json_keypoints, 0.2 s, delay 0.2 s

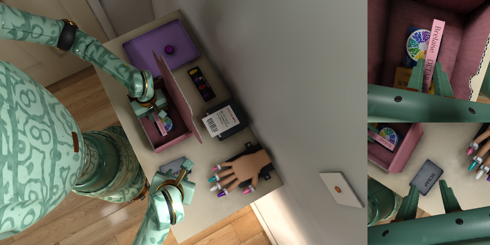R 407 -153 164, 16 29 -94, 86 -51 -1, 37. L 372 72 44, 7 -28 -96, -97 -25 0, 17. Base. Camera 430 -154 897, 4 21 -98, 98 -22 0
{"right": {"points": [387.2, -188.1, 277.1, 382.2, -138.9, 164.1, 431.4, -167.8, 163.8]}, "left": {"points": [363.5, 104.7, 159.2, 354.0, 66.9, 44.2, 390.1, 76.2, 44.2]}, "base": [0.0, 0.0, 0.000]}

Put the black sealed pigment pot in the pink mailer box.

{"right": {"points": [387.2, -187.9, 277.2, 382.2, -138.7, 164.2, 431.4, -167.6, 163.8]}, "left": {"points": [363.6, 104.7, 152.8, 348.0, 65.2, 37.7, 396.7, 77.8, 37.8]}, "base": [0.0, 0.2, 0.000]}
